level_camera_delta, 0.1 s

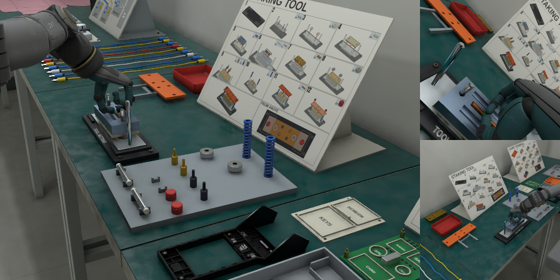R -186 380 939, 0 100 0, 89 0 45, 0, tips 15 29 90, 16 45 91, 6 38 54. Base. Camera 434, 0 42 91, 100 -1 0

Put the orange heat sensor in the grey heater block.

R500500500500500500505t500496500i499507500m500499502
